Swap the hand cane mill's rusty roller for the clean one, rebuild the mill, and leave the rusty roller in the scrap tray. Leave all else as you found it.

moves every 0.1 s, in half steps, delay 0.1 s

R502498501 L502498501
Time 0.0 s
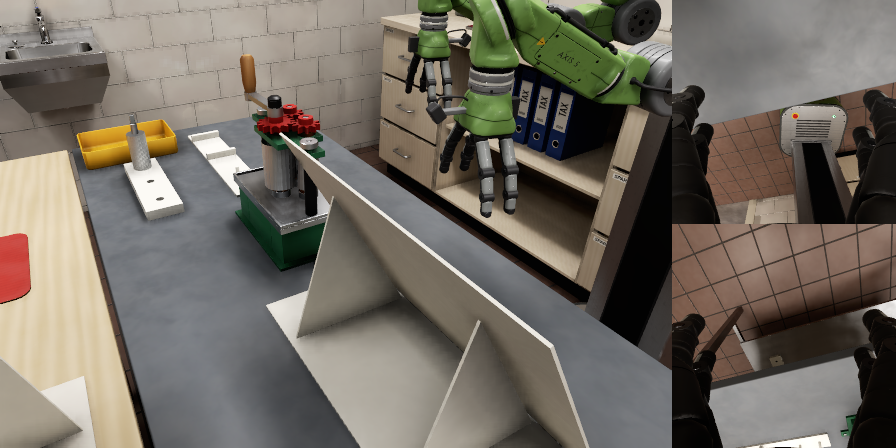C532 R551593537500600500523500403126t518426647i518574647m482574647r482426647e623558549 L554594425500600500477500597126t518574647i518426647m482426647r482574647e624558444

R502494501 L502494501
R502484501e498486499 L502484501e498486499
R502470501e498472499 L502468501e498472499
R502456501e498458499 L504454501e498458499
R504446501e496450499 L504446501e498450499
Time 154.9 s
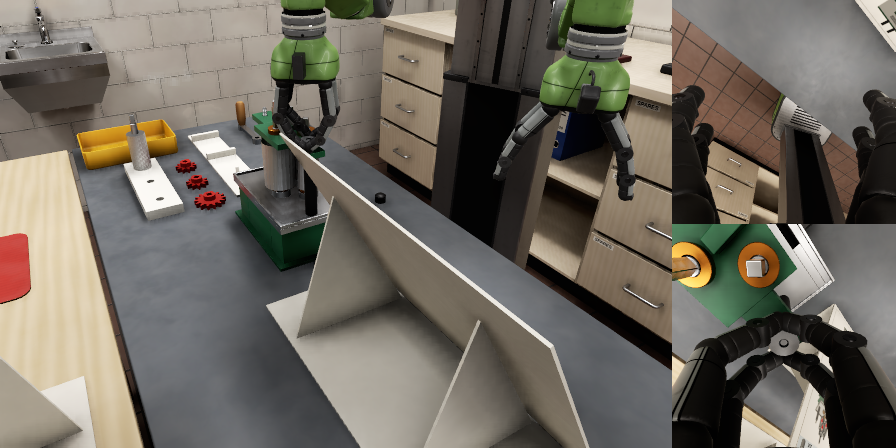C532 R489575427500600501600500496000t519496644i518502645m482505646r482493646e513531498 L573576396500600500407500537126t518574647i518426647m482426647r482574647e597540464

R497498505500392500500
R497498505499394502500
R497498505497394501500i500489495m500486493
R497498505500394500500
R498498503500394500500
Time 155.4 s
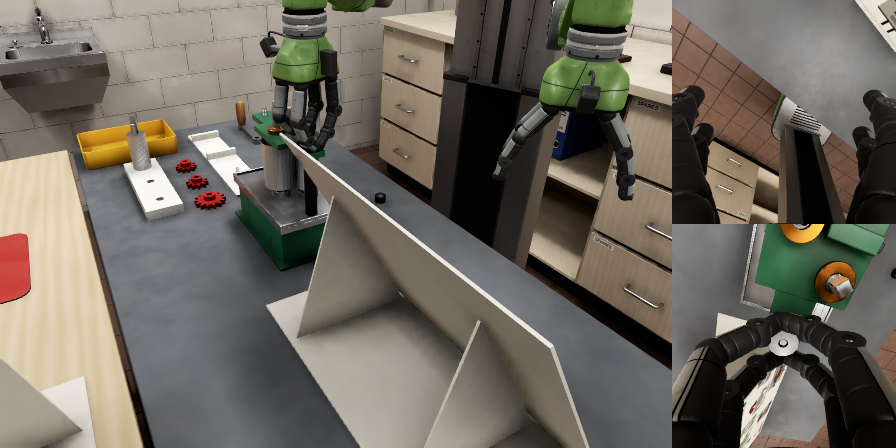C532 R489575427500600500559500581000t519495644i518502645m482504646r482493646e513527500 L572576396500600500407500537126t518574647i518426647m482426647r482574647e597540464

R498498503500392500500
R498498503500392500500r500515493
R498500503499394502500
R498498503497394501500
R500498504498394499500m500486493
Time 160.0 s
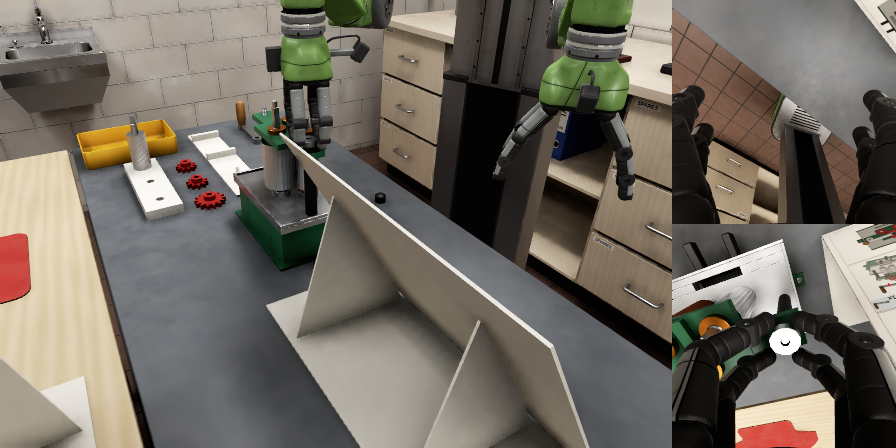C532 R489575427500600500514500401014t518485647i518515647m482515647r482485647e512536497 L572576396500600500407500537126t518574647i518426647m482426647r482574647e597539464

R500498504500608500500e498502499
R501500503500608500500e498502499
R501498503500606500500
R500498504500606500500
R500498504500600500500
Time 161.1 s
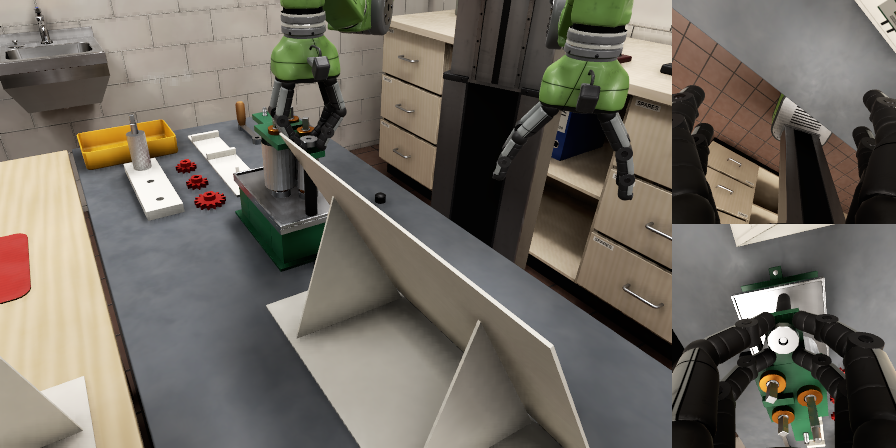C532 R489575427500600500406500466014t518485647i518515647m482515647r482485647e512539496 L572576396500600500407500537126t518574647i518426647m482426647r482574647e597539464

Rt500503500i500497500m500497500r500504500
Rt500505500i500495500m500495500r500506500
Rt500505500i500495500
Rt500501500i500495500m500495500r500506500
Rt500499500i500495500m500495500r500506500
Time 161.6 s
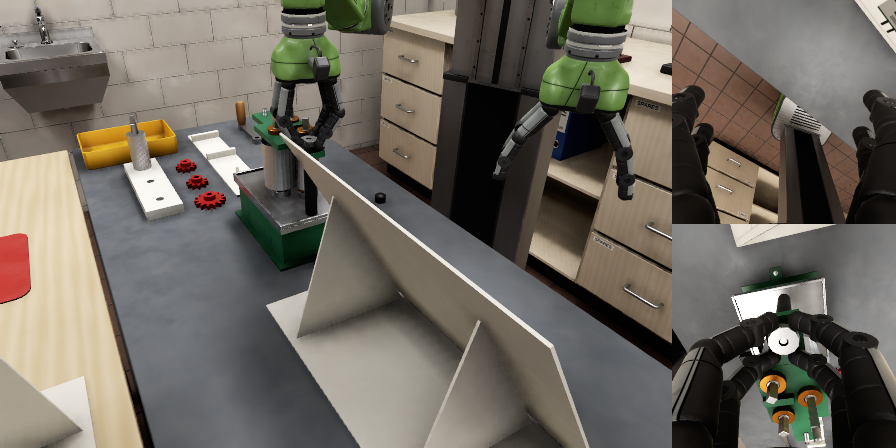C532 R489575427500600500406500466006t518489647i518511647m482511647r482490647e512539496 L572576396500600500407500537126t518574647i518426647m482426647r482574647e597539464

Ri500499500m500495500r500506500
R500498504498492499500t500502499i500498499m500499499r500502499
R500498504498456499500t500507498i500493497m500495498r500507497
R500498504500416500500t500509496i500488494m500491495r500510494
R501498503499396502500i500487494m500490495r500511494
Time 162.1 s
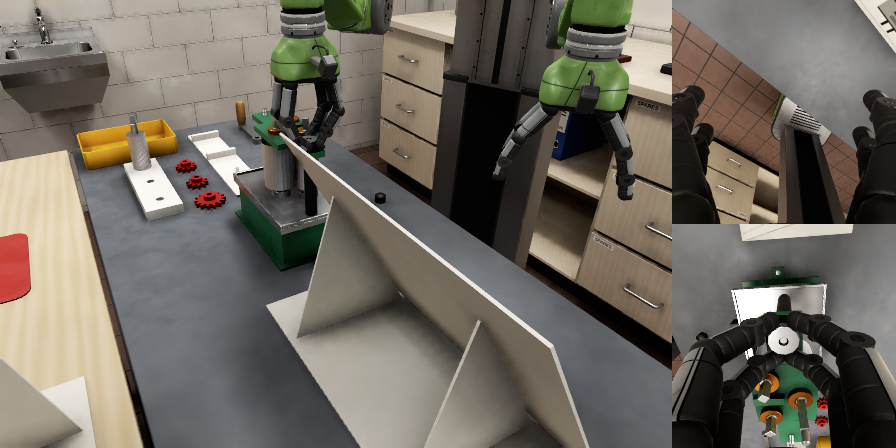C532 R489575427501600500415500447004t519490646i518510647m482507646r482494647e512538497 L572576396500600500407500537126t518574647i518426647m482426647r482574647e597539464

R500498504499392502500t500506497i500486494m500490495r500511494
R499496506500392500500t500506498i500488495m500489495r500513494
R500496504500390500500t500506498m500490496
R500496504500390500500
R500498504500392500500t499506497i500488495m500490495r500510495
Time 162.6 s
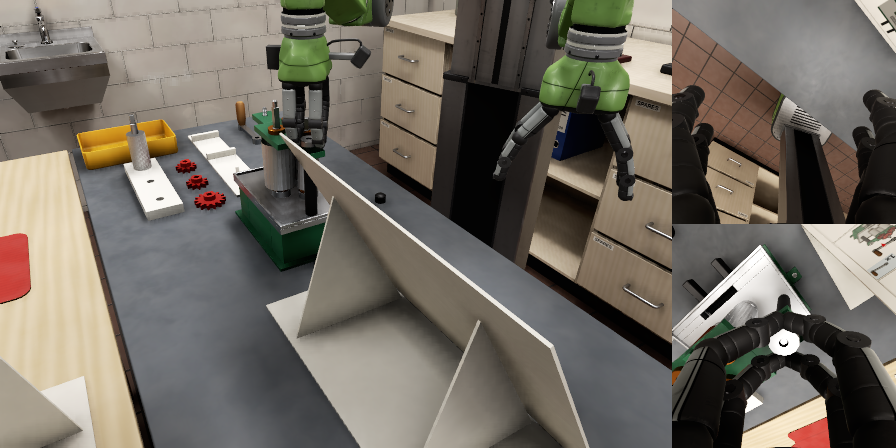C532 R489575427500600500499500400000t519495645i518505645m482504645r482498645e513535497 L572576396500600500407500537126t518574647i518426647m482426647r482574647e597539464

R499498506500392500500m500490495r500511495
R499498506500392500500
R500498504500392500500
R499498506500392500500m500489495
R499498506500390500500
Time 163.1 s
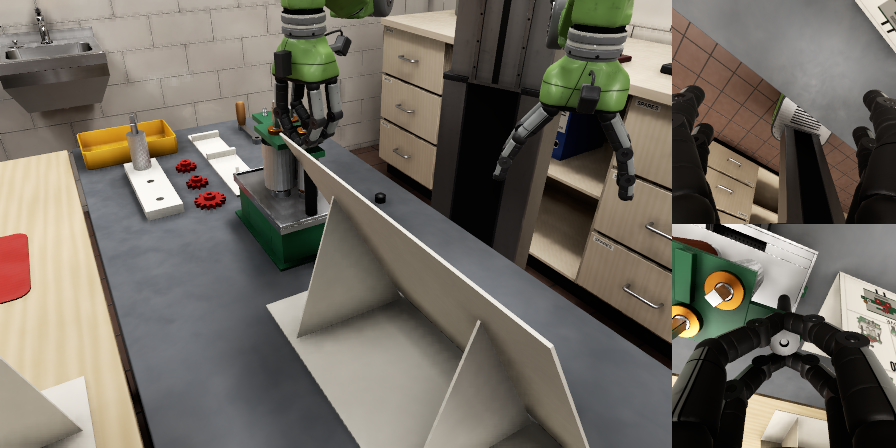C532 R489575427500600500583500444000t519495645i518504645m482504645r482498645e513531498 L572576396500600500407500537126t518574647i518426647m482426647r482574647e597539464

R499498506500390500500
R499498506500392500500
R499498506500392500500
R499498506500392500500
R499498506500392500500
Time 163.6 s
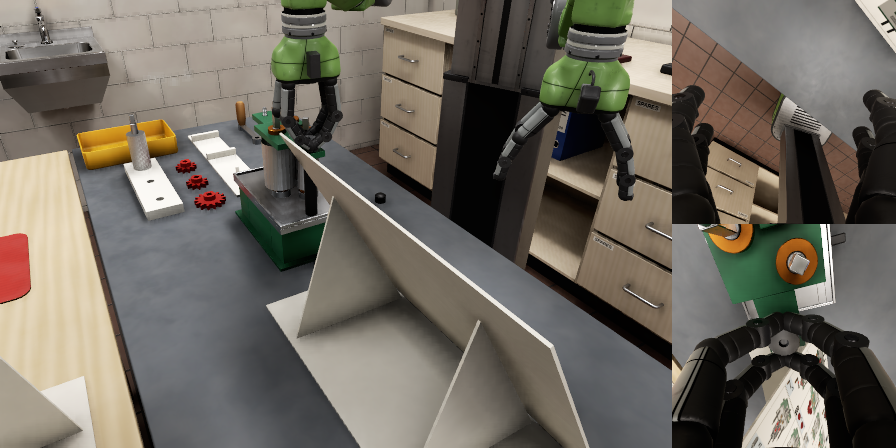C532 R489575427500600500592500539000t519495645i518504645m482503645r482498645e513527499 L573576396500600500407500537126t518574647i518426647m482426647r482574647e597539464

R497498505500392500500
R497498505500392500500
R497498505499392502500
R497498505499390502500
R497498505500390500500
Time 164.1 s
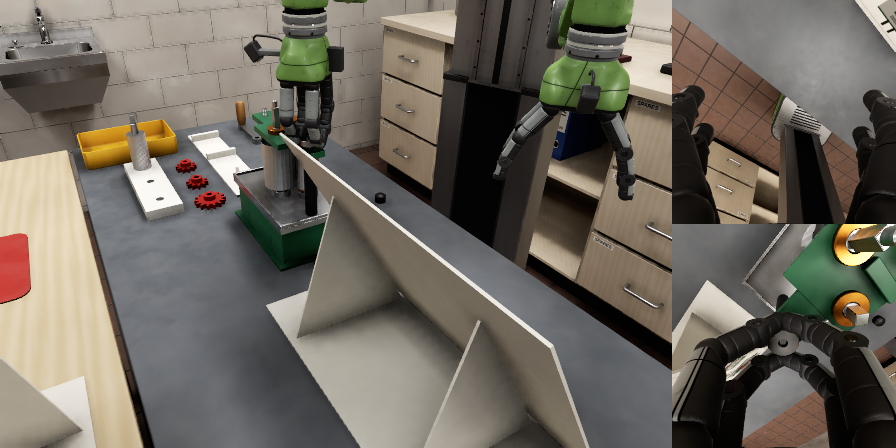C532 R489575427500600500517500598000t519495645i518504645m482503645r482497646e514522500 L573576396500600500407500537126t518574647i518426647m482426647r482574647e597539464

R498498503500392500500e498494499
R498498503498392499500
R498498503498390499500e498504499 Le499498497
R498498503499392502500
R500498504499392502500
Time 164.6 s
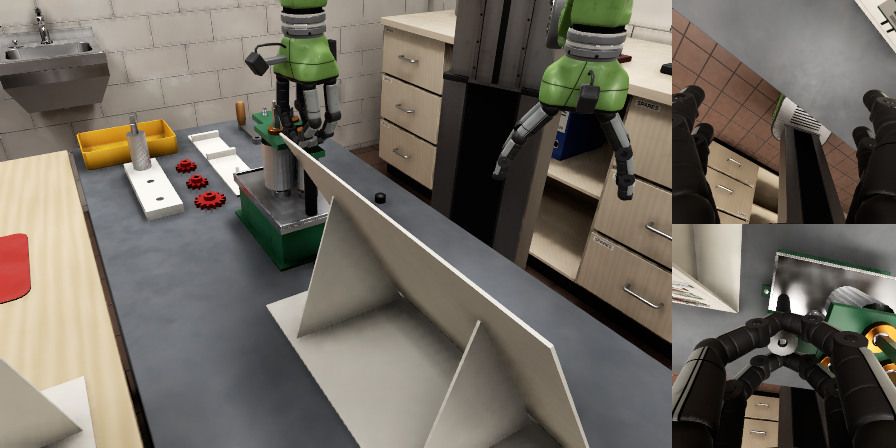C532 R489575427500600500427500568000t519495645i518503645m482503645r482496646e513520500 L572576396500600500407500537126t518574647i518426647m482426647r482574647e597539464

R500500504500390500500
R500500504500398500500
R500498504500436500500
R500498504500476500500
hold
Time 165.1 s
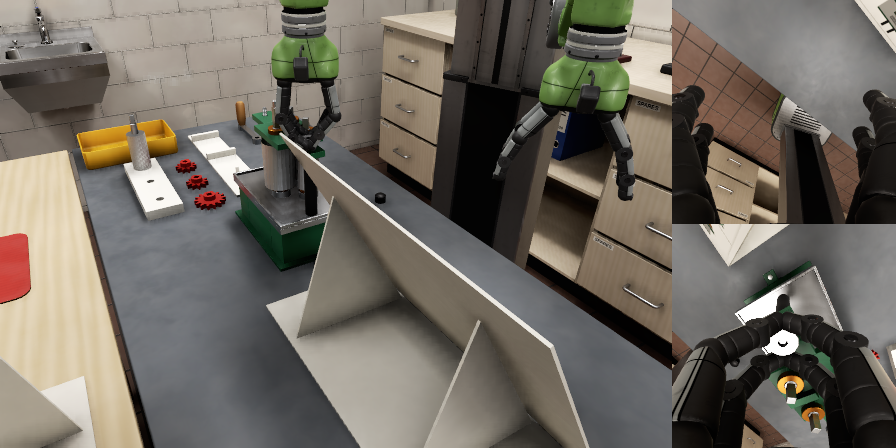C532 R489575427500600500400500496000t519495645i518503645m482503645r482497646e514517501 L572576396500600500407500537126t518574647i518426647m482426647r482574647e597539464

hold
Rt500505498i500491496m500492496r500510495
Rt500504499i500493497m500493497r500509496
Rt499503499i500494497m500495497r500507496
R500498504t499498500i500501499m500502500r500500499
R500498504498524499500t499493501i500509501m500509501r500491501e498514499 Le499498497
R500498504498566499500t499491501i500511501m500512502r500488501
R500498504500596500500t500491502i500512502m500512502r500487502
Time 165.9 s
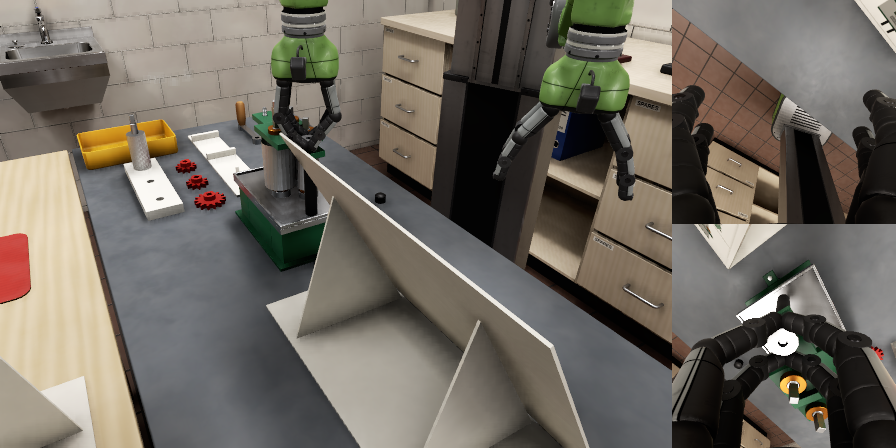C532 R489575427500600499400500509000t519490646i518507645m482507645r482494645e514518501 L572576396500600500407500537126t518574647i518426647m482426647r482574647e597539465

R501498503500606500500t500494501i500509501m500507501r500490501
R501498503500608500500t500499500i500503500m500502500r500496500
R501498503500608500500i500499500r500500499
R501498503500608500500r500502500
R501498503500608500500
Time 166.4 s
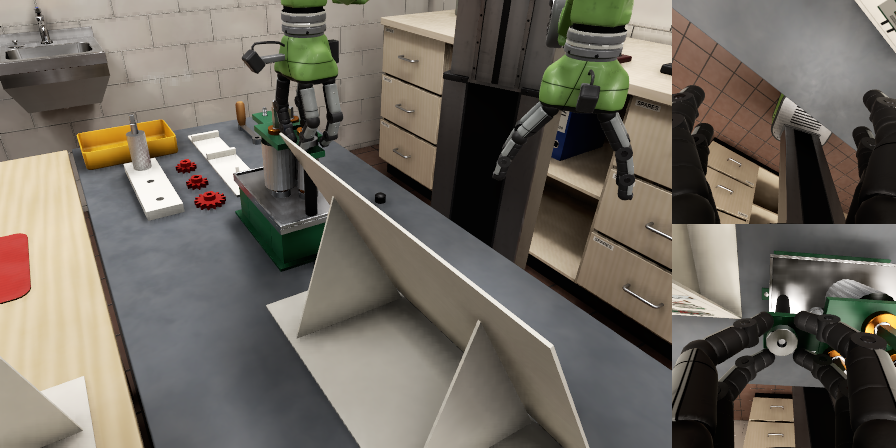C532 R489575427500600500451500587016t518484647i518516647m482516647r482484646e513523500 L572576396500600500407500537126t518574647i518426647m482426647r482574647e597539465

R500498504500606500500
R500498504500606500500
R501498503500608500500
R499500502500608500500
R501500503500608500500
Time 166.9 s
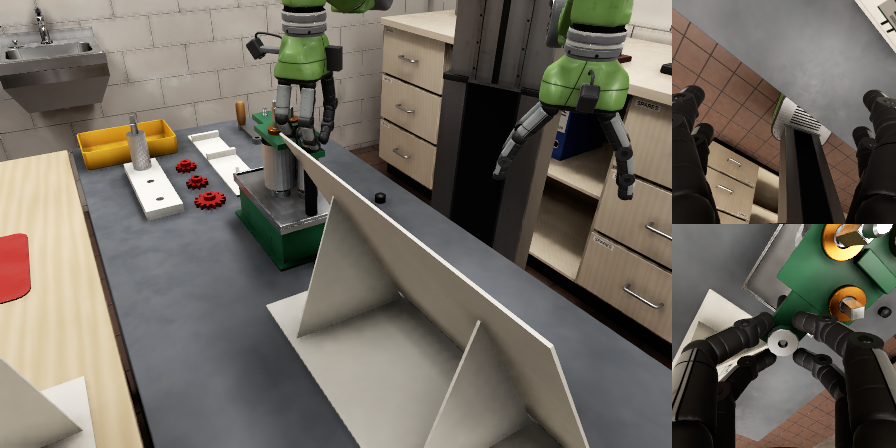C532 R489575427500600500546500589014t518485646i518515647m482516647r482485647e513529499 L572575396500600500407500537126t518574647i518426647m482426647r482574647e597539465

R500500504501608498500
R500498504501608498500
R498498503500606500500
R501498503500606500500
R501498503500608500500
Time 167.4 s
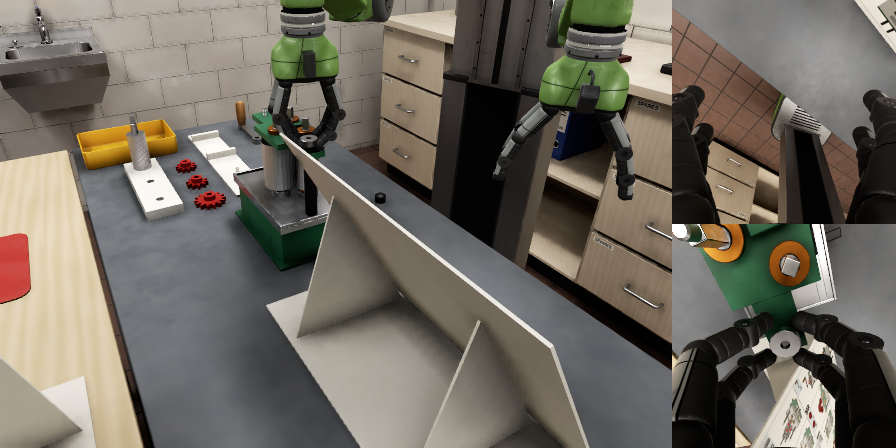C532 R489575427500600500599500511014t518485646i518515647m482516647r482485647e513533498 L572576396500600500407500537126t518574647i518426647m482426647r482574647e597539465

R501498503500608500500e500504496
R501500503500608500500
R500498504500608500500e496502495
R500498504500608500500e497500498
R500498504500608500500
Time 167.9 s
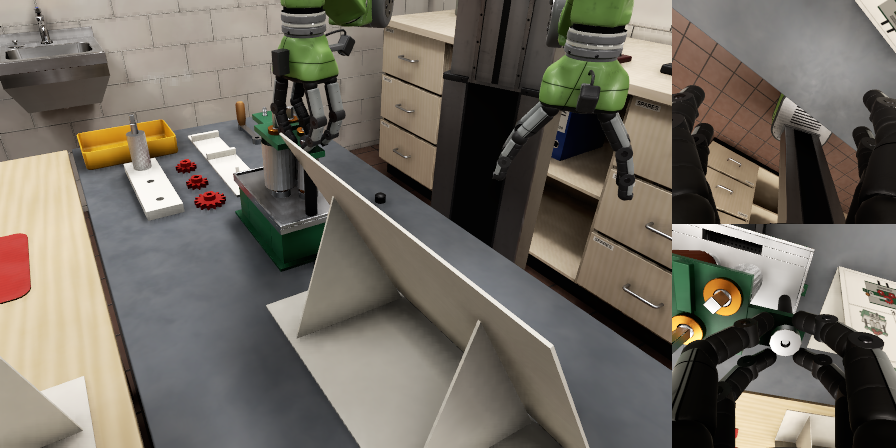C532 R489575427500600500563500423014t518485646i518515647m482516647r482485647e512536497 L572576396500600500407500537126t518574647i518426647m482426647r482574647e597539465

R500500504500606500500e498500499 Le499502497
R499498502500606500500e498496499
R501498503500608500500e497498498
R501498503498608499500e497504498
R500498504498608499500
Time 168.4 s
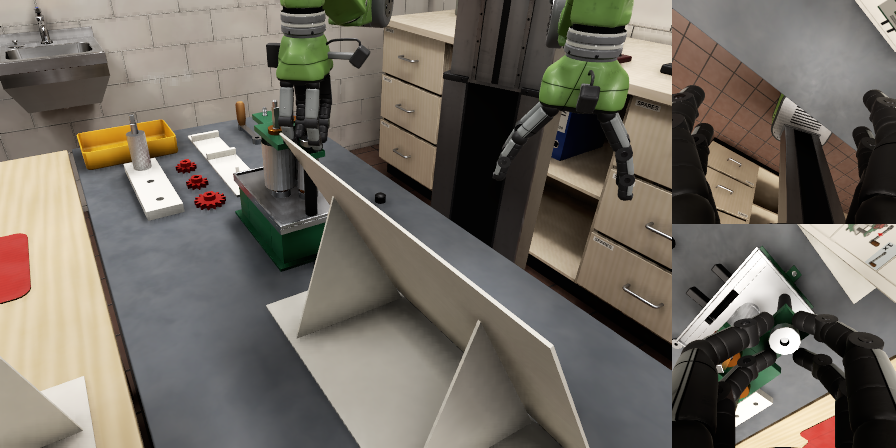C532 R489575427500600500471500404014t518485646i518515647m482516647r482485647e512536497 L572576396500600500407500537126t518574647i518426647m482426647r482574647e597539465

R500498504500608500500
R500498504500608500500
R501498503500584500500
R501498503500542500500
R501498503
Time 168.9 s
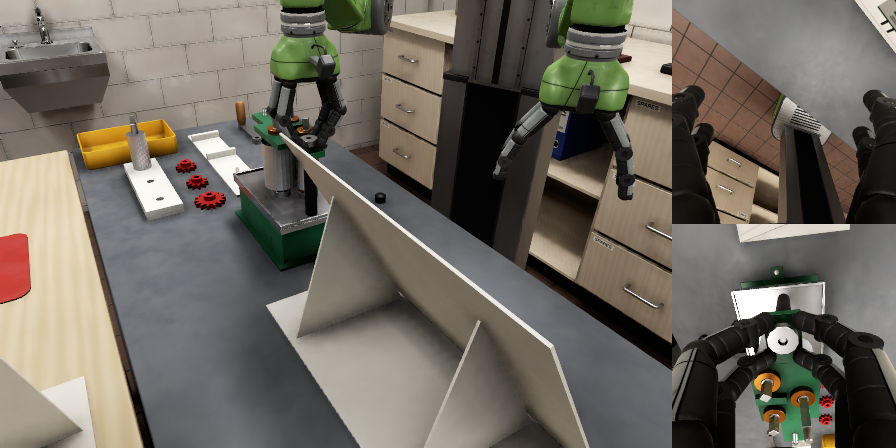C532 R489575427500600500408500460014t518485646i518515647m482516647r482485647e512539496 L572576396500600500407500537126t518574647i518426647m482426647r482574647e597539465

hold
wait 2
Rt500502500i500497500m500497500r500503500
Rt500505500i500495500m500495500r500505500
Ri500495500r500505500
Rt500505500i500495500m500495500r500505500
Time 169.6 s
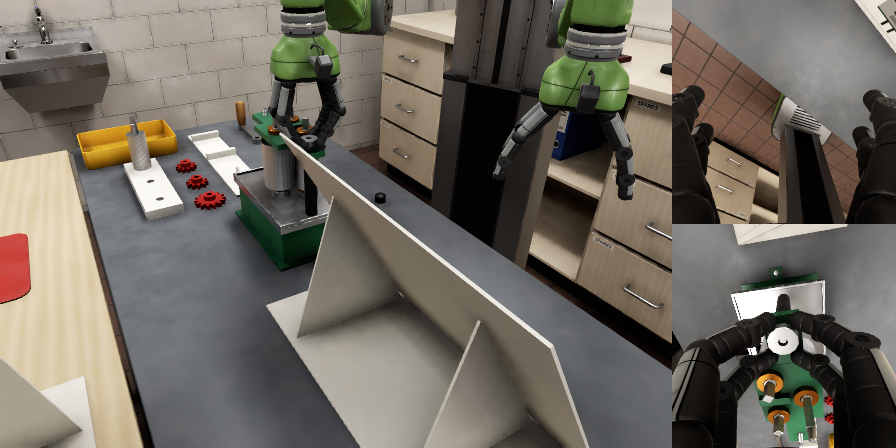C532 R489575427500600500408500461008t518488647i518512647m482513647r482488647e512539496 L572576396500600500407500537126t518574647i518426647m482426647r482574647e597539465

Rt501500500i500495500m500495500r500505500
Rt500499500i500499500m500495500r500506500
R500498504500494500500m500495500r500501500
R500498504500458500500t500504498i500494497m500496498r500505497
R500498504500416500500t500508497i500488495m500492496r500509495
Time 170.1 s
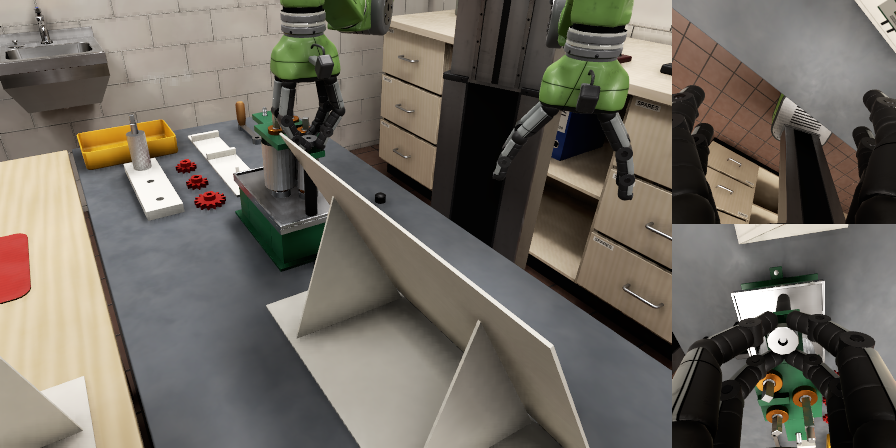C532 R489575427500600500410500457006t519488647i518510647m482507647r482492647e512539496 L572576396500600500407500537126t518574647i518426647m482426647r482574647e597539465

R503500504500396500500t500510496i500484493m500489494r500513494
R502498505500392500500t500509497i500485494m500488494r500513494
R499498506498392499500i500487494
R500498504498392499500
R500498504500392500500t499507497r500511495
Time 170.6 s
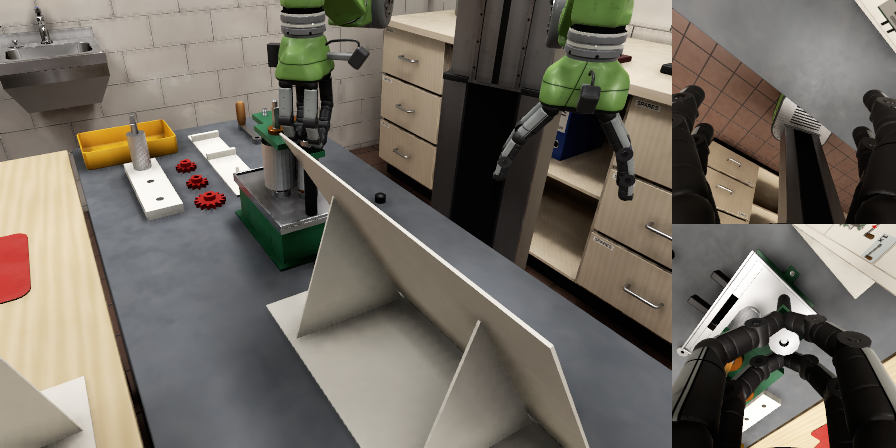C532 R489575427501600500492500400000t519494645i518506646m482503644r482497645e512535497 L572576396500600500407500537126t518574647i518426647m482426647r482574647e597539465

R500498504500392500500i500486494
R500498504500394500500
R500498504500394500500m500490495
R499498506500392500500t500506497
R499498506500392500500
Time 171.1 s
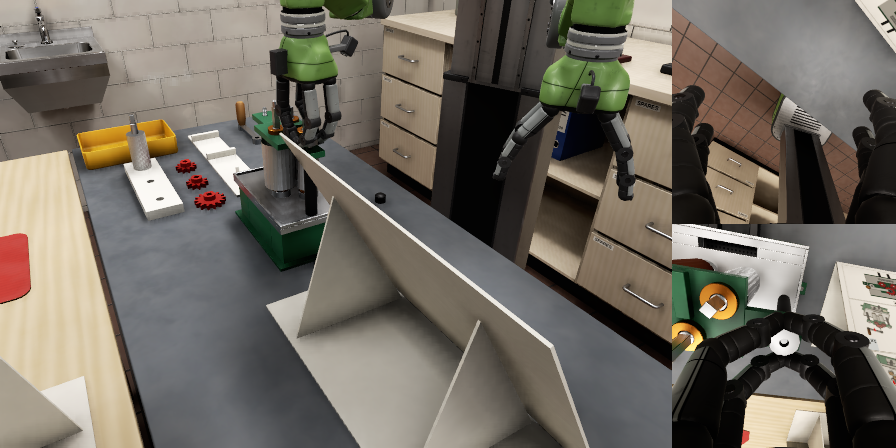C532 R489575427501600500579500438000t519495645i518505646m482503645r482498645e513531498 L572576396500600500407500537126t518574647i518426647m482426647r482574647e597539465

R499498506500392500500
R499498506499392502500
R499498506498392499500
R499498506500392500500
R497498505500394500500
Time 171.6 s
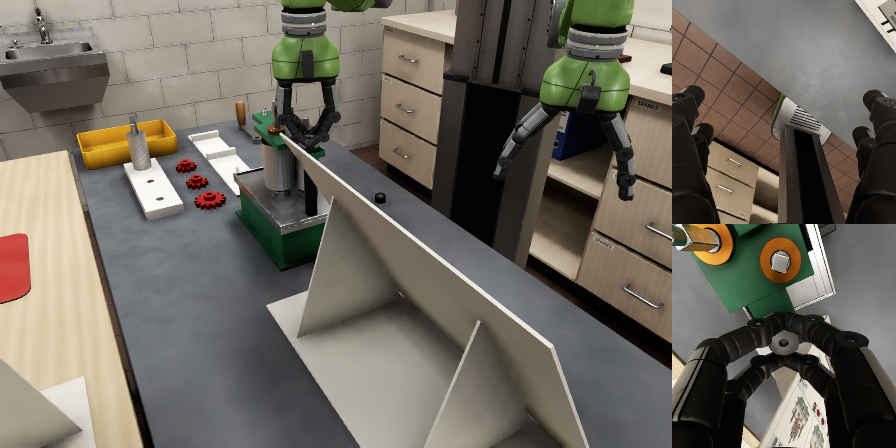C532 R489575427501600500598499522000t519496644i518504646m482503644r482497645e513528499 L573576396500600500407500537126t518574647i518426647m482426647r482574647e597539465

R497498505499394502500
R497498505499392502500
R497498505500392500500
R497498505500392500500
R498498503498392499500
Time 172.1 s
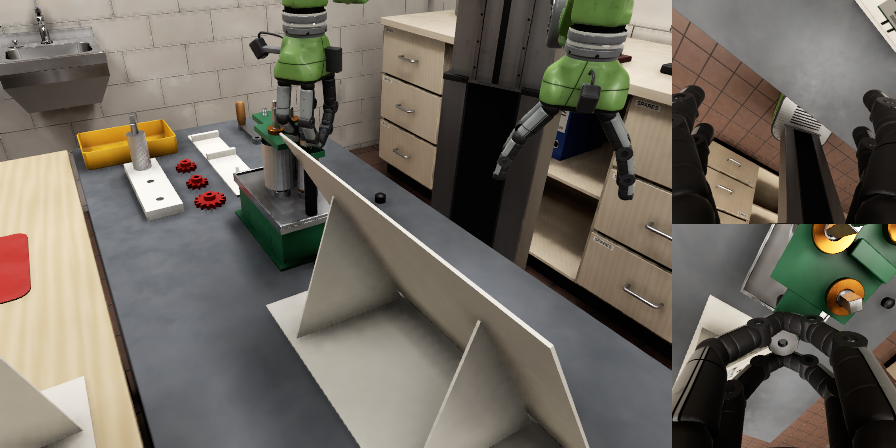C532 R489575427500600501536499593000t519496644i518503645m482503644r482497645e513523500 L573576396500600500407500537126t518574647i518426647m482426647r482574647e597539465

R498498503498392499500
R498498503500394500500e498496499
R498498503499394502500e499506497
R498498503499392502500
R500498504500392500500e498502499 Le499498497
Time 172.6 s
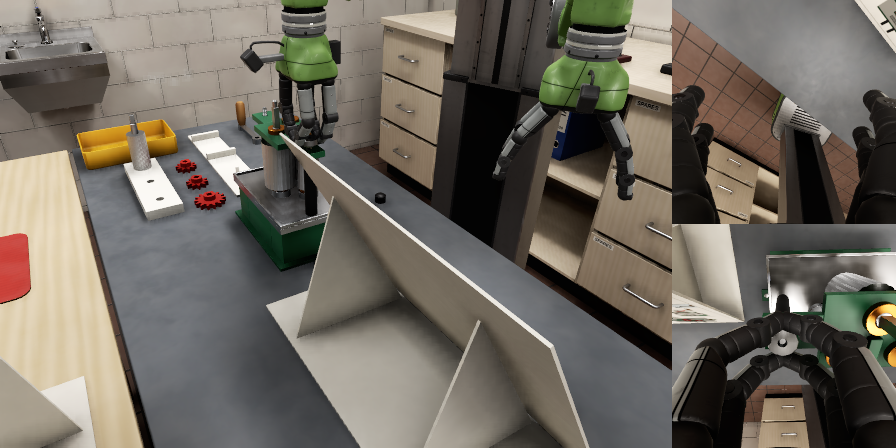C532 R489575427500600500442500582000t519496644i518503645m482503644r482496645e514521500 L572576396500600500407500537126t518574647i518426647m482426647r482574647e597539464

R501498503498392499500
R499498502498392499500
R500498504500400500500
R500498504500438500500
R501500503500476500500
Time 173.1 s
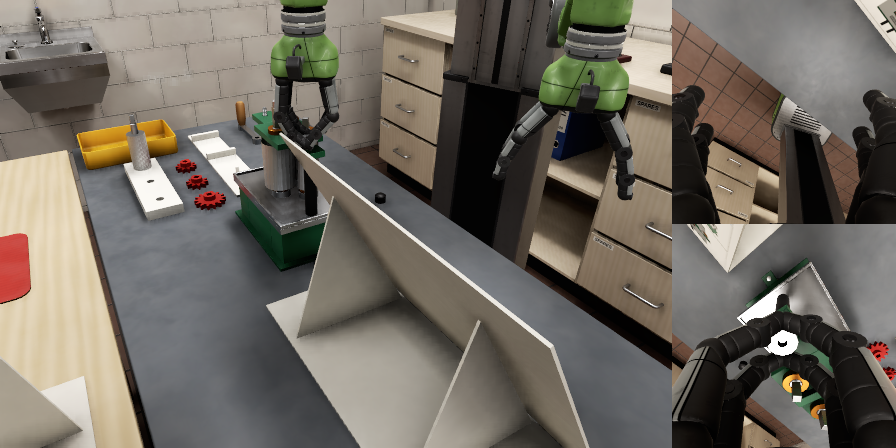C532 R489575427500600500400500502000t520496644i518503645m482503644r482496645e514519501 L572576396500600500407500537126t518574647i518426647m482426647r482574647e597539465

Rt499504499i500491496m500492497r500509496
R500498504t499503499i500493497m500494498r500507497
Rt499503499m500495498
Rt499498500i500500498m500501499r500501498
Rt499488501i500511500m500512501r500489500
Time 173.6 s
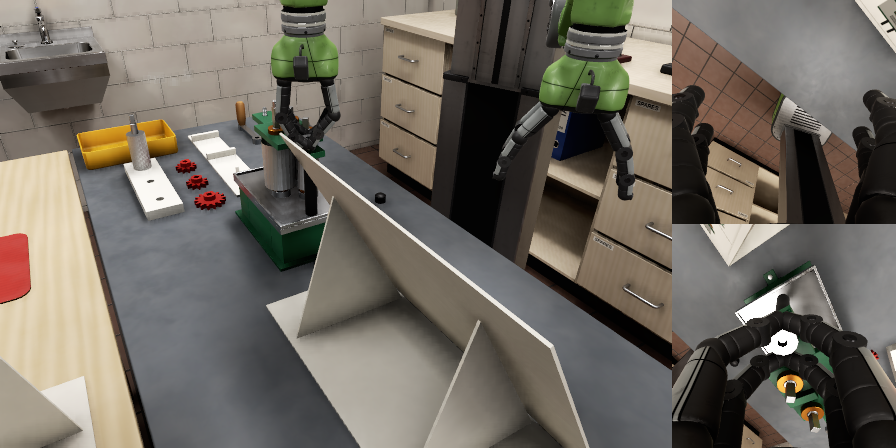C532 R489575427500600500400500497000t519495645i518503646m482503645r482497646e514518501 L572576396500600500407500537126t518574647i518426647m482426647r482574647e597539465

Rt499482501i500519501m500520502r500480501
Rt499482501i500520501m500521502r500479501
Rr500485501
Rt500497500i500506500m500506500r500494500
Rm500501500
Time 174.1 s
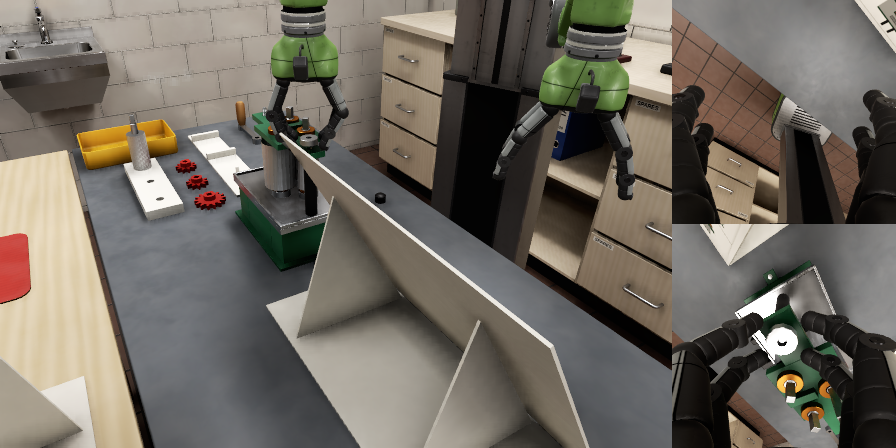C532 R489575427500600500400500498032t518475646i518523646m482524646r482476646e514518501 L572575396500600500407500537126t518574647i518426647m482426647r482574647e597539465

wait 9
R502498505
R501498507
R500498512
R501500519
R502500522
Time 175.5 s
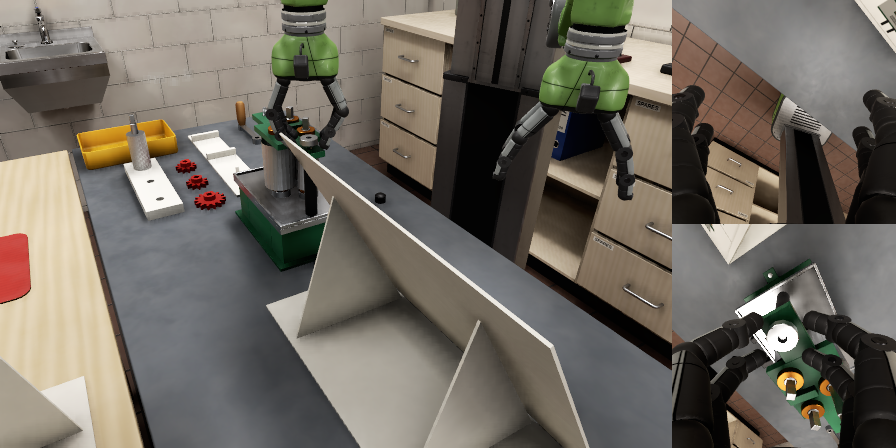C532 R489575428500600500400500498032t518476646i518524646m482524646r482475646e514519502 L572576396500600500407500537126t518574647i518426647m482426647r482574647e597539465

R500498521
R499498513
R501500507
hold
hold
Rt500504500i500496500m500495500r500504500
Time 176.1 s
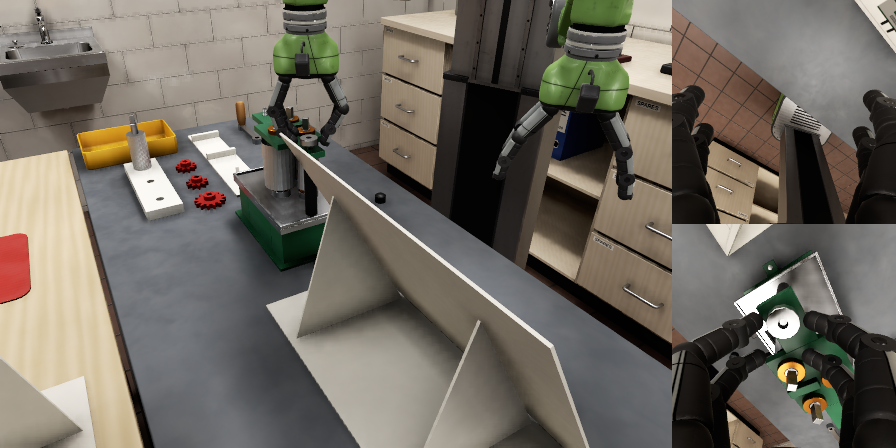C532 R489575432500600500400500498032t518476646i518524646m482524646r482475646e514520505 L572576396500600500407500537126t518574647i518426647m482426647r482574647e597539464

hold
Rt500504500
Rt500504500i500496500m500495500r500504500
Rt500499500i500501500m500495500
Rt500499500r500504500
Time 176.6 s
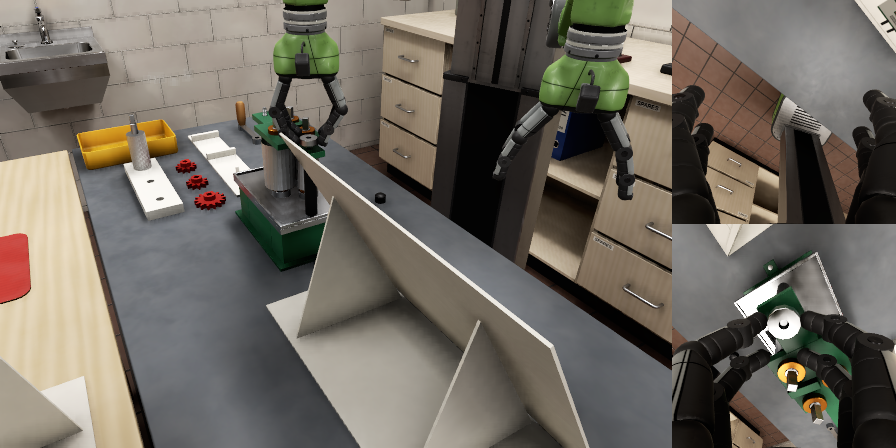C532 R489575431500600500400500498025t518480646i518521646m482519646r482479646e514520505 L572575396500600500407500537126t518574647i518426647m482426647r482574647e597539465

Ri500501500m500495500r500504501
Rm500495500
Rm500495500r500504500
Rm500495500r500506500
Rm500495500
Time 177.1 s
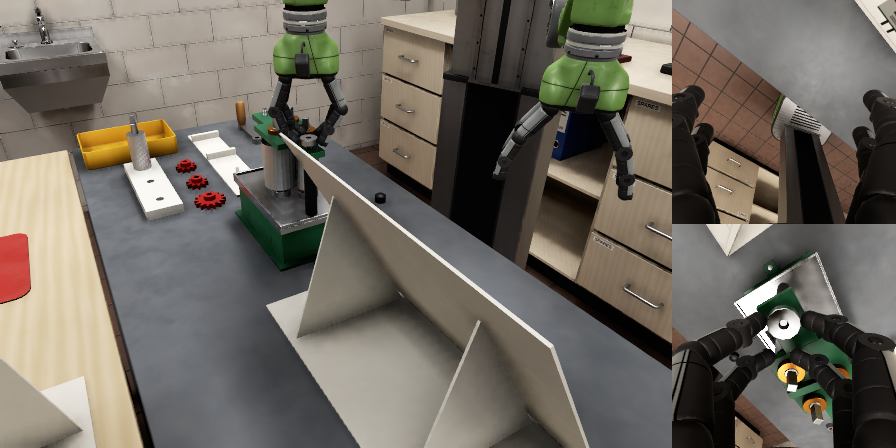C532 R489575431500600500400500498027t518479647i518522646m482512647r482484647e514520505 L572576396500600500407500537126t518574647i518426647m482426647r482574647e597539465

Rm500495500r500505500
Rm500495500r500506500
Rr500506500
Rr500506500
Rt500505499i500493498m500493497r500506497
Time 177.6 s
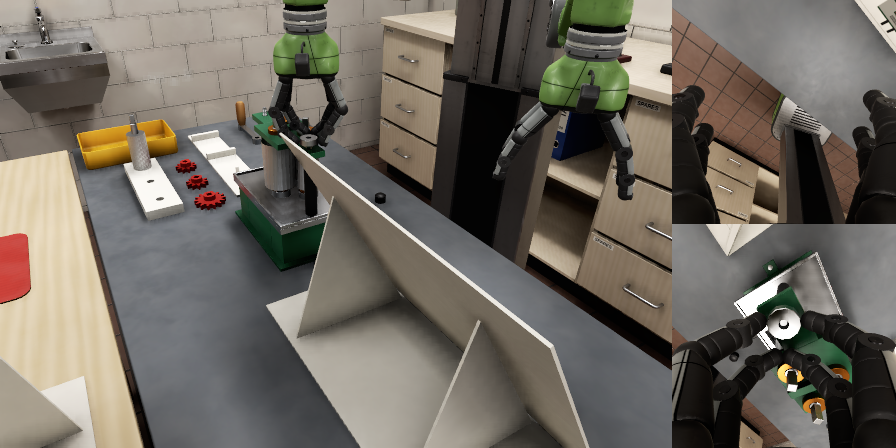C532 R489575431500600500400500498027t518479646i518522646m482506647r482492647e514520505 L572576396500600500407500537126t518574647i518426647m482426647r482574647e597539465

Rt500502500i500498500m500498499r500504499
Rr500503499
Rt500504499i500494499m500492497r500509497
Rt500509497i500487496m500485493r500516493
Rt500513495i500482493m500480489r500520489
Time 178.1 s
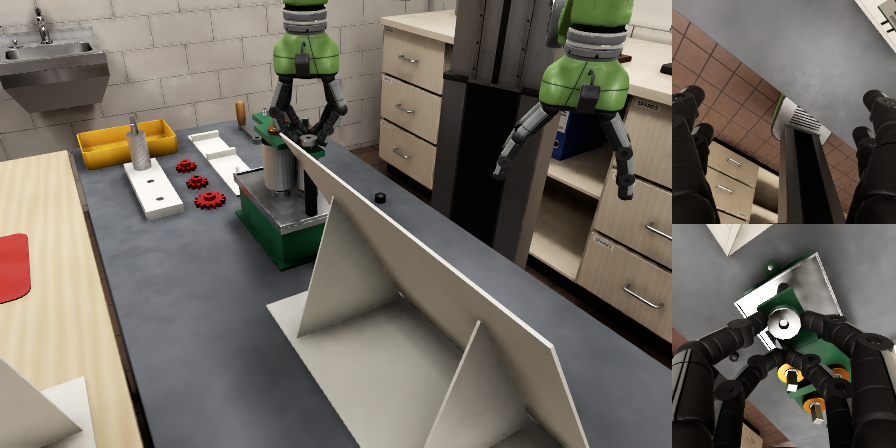C532 R489575431500600500400500498025t518480647i518521647m482506647r482493647e514520505 L572576396500600500407500537126t518574647i518426647m482426647r482574647e597539465

hold
Ri500483493m500480489r500520489
Rm500480490
Ri500483494
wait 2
R500486504
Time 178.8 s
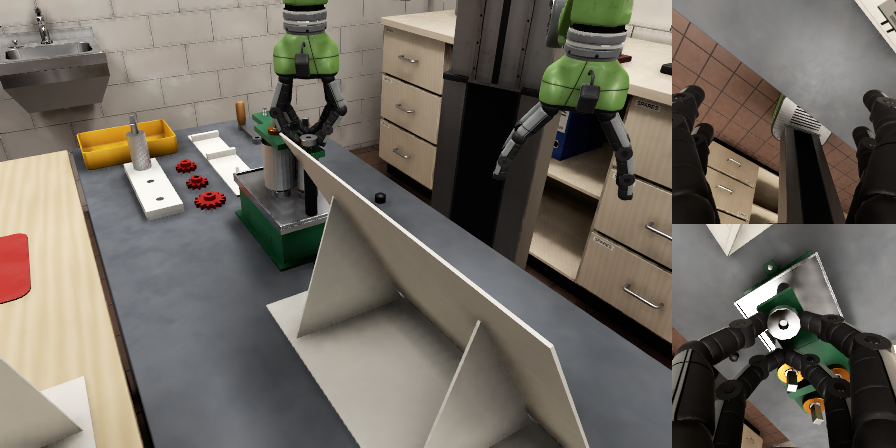C532 R489575431500600500400500498021t518481646i518519646m482505647r482495647e514520505 L572576396500600500407500537126t518574647i518426647m482426647r482574647e597539465

R500472504500502500500
R506466506500518500500
R516470509500536500500
R534480517500550500500
R552492525500562500500
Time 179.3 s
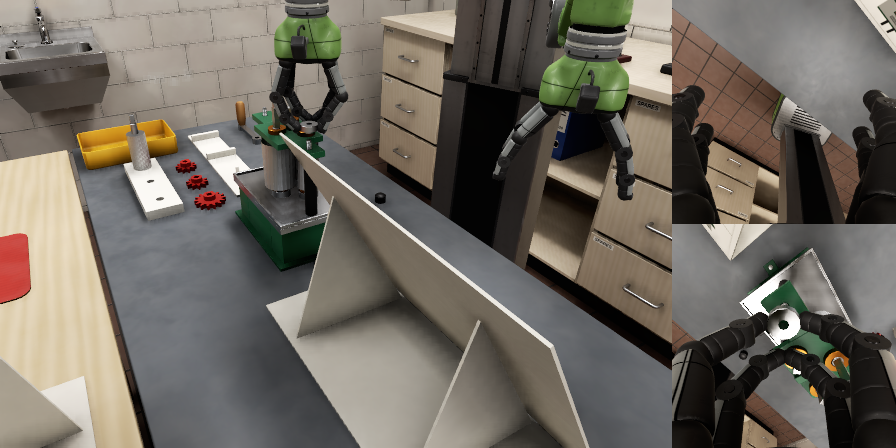C532 R491569432500600500401500515021t518481646i518519646m482505647r482495647e516518506 L572576396500600500407500537126t518574647i518426647m482426647r482574647e597539465

R559506529500568500500
R558516528500572500500
R549532523501572498500
R541548521501572498500
R536558518501572498500
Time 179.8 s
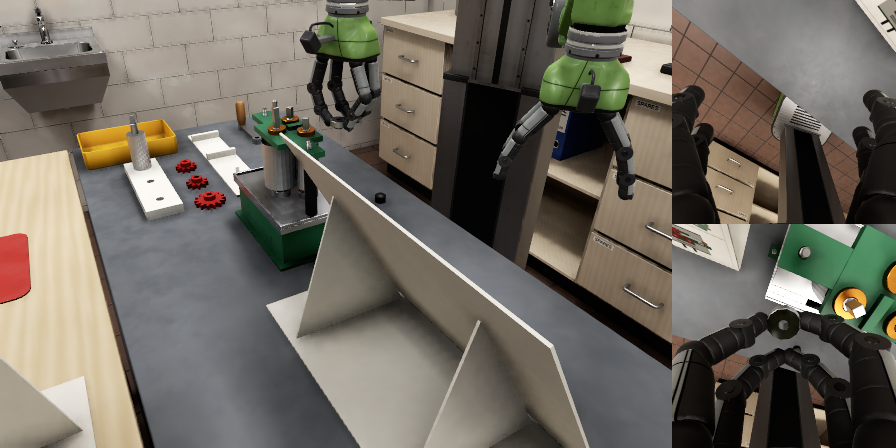C532 R504571438499600499425500566021t518481646i518519646m482505647r482495647e522525512 L573575396500600500407500537126t518574647i518426647m482426647r482574647e597539464

R534560517500574500500
R534562517500574500500
R535562520500572500500
R535562520500572500500
R533562519500572500500
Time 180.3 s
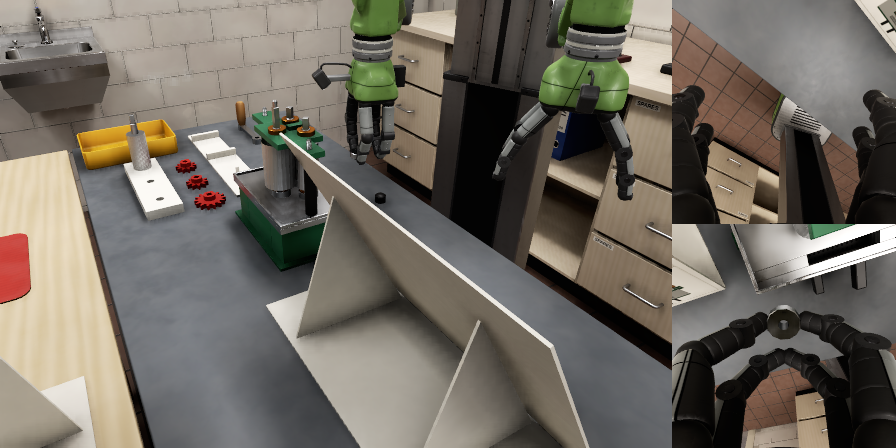C532 R514588442499600500482500598021t518481646i518519646m482505647r482495647e526540517 L572576396500600500407500537126t518574647i518426647m482426647r482574647e597539464

R534562517498574499500
R532562516498574499500
R534562517500572500500
R534560517500572500500
R534562517498574499500
